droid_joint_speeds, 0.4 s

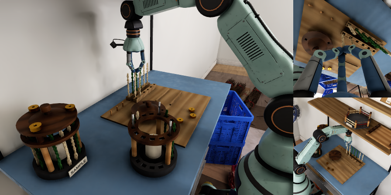R joints 11 26 66 3 77 78, 554 -105 986, 1 0 -100, 1 -100 0, 3, tips 0 -6 145, 9 4 146, -11 5 146. Torso joints 154. Base. Camera 103 558 1258, 44 -77 -47, -87 -50 0

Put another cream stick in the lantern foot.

[-0.02, -0.45, 0.66, 0.00, -0.21, -0.32, 1.00, 0.000, 0.000, 0.000, 0.000, 0.000, 0.000, 0.000, 0.000, 0.000, 0.000, 0.000, 0.000, 0.000]
